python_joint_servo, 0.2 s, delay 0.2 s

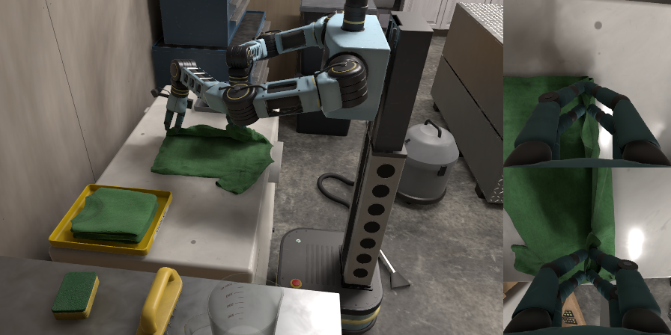R joints 69 15 -74 104 -107 94 6, 384 53 90, -1 18 -98, -20 -96 -18, 0, tips 18 -6 131, 19 9 132, -19 5 132, -19 -10 131. L joints 74 7 -76 58 -122 81 -37, 617 29 47, 26 0 -97, 6 -100 2, 0, tips 19 2 131, 19 -7 132, -19 -9 128, -19 7 128. Torso joints 696. Base. Camera 193 1212 764, 10 -80 -59, -99 -13 1
right.servo_j([1.199, 0.262, -1.296, 1.821, -1.859, 1.634, 0.100])
right.gripper.move(0.000)
right.move_thumb(0.018, -0.006, 0.131)
right.move_index(0.019, 0.009, 0.132)
right.move_middle(-0.019, 0.005, 0.132)
right.move_ring(-0.019, -0.010, 0.131)
left.servo_j([1.289, 0.114, -1.323, 1.006, -2.122, 1.422, -0.644])
left.gripper.move(0.000)
left.move_thumb(0.019, 0.002, 0.131)
left.move_index(0.019, -0.007, 0.132)
left.move_middle(-0.019, -0.009, 0.128)
left.move_ring(-0.019, 0.007, 0.128)
torso.move(0.696)
base.move(0.000, 0.000, 0.000)

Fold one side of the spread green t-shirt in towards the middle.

right.servo_j([1.151, 0.200, -1.313, 1.764, -1.922, 1.566, 0.262])
right.move_thumb(0.019, 0.023, 0.112)
right.move_index(0.019, -0.033, 0.099)
right.move_middle(-0.019, -0.034, 0.098)
right.move_ring(-0.019, 0.031, 0.100)
left.servo_j([1.278, 0.145, -1.325, 1.034, -2.126, 1.420, -0.628])
left.gripper.move(0.001)
left.move_thumb(0.019, -0.026, 0.112)
left.move_index(0.019, 0.035, 0.098)
left.move_middle(-0.019, 0.023, 0.106)
left.move_ring(-0.019, -0.025, 0.105)
